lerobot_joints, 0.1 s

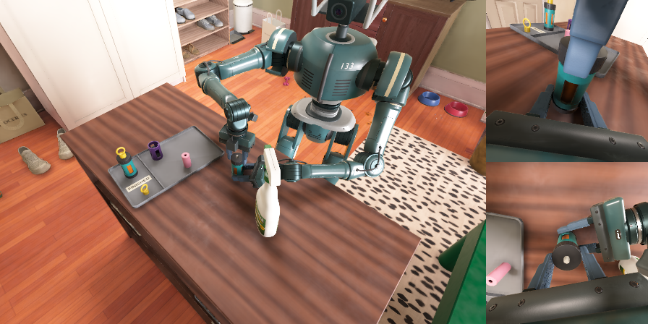R joints 85 37 -78 92 -94 100 -128, 498 -170 96, 1 -1 -100, -4 100 -1, 47. L joints 43 7 -55 79 -101 41 -45, 497 -169 15, 17 -92 -36, -98 -17 -1, 46. Torso joints 429. Base. Camera 1061 153 800, -59 -31 -75, -47 88 0
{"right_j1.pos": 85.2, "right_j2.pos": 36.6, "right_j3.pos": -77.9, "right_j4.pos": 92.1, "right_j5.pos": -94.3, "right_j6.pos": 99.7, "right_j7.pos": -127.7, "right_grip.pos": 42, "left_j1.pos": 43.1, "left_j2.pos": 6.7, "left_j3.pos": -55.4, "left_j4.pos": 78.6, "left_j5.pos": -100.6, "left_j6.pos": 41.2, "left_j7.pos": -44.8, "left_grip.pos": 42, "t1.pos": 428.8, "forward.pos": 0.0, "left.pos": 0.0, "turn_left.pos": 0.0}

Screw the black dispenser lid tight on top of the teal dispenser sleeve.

{"right_j1.pos": 86.8, "right_j2.pos": 36.9, "right_j3.pos": -79.6, "right_j4.pos": 92.1, "right_j5.pos": -92.8, "right_j6.pos": 98.5, "right_j7.pos": -100.7, "right_grip.pos": 35, "left_j1.pos": 43.4, "left_j2.pos": 6.8, "left_j3.pos": -55.6, "left_j4.pos": 78.3, "left_j5.pos": -101.0, "left_j6.pos": 41.6, "left_j7.pos": -44.0, "left_grip.pos": 34, "t1.pos": 424.7, "forward.pos": 0.1, "left.pos": -0.2, "turn_left.pos": 0.0}
